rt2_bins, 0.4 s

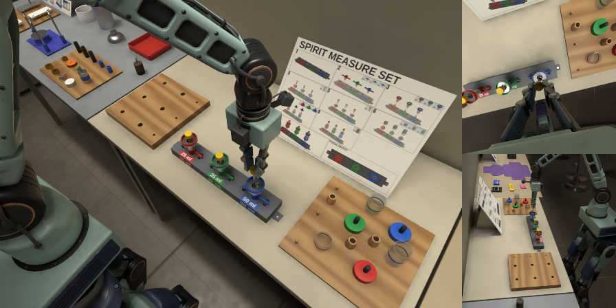R 401 -249 1015, 0 -1 -100, -14 -99 0, 20. Base. Camera 49 -462 1587, 49 38 -78, 55 -83 -6

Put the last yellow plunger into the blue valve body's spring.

0 127 127 128 128 128 128 255 128 128 128
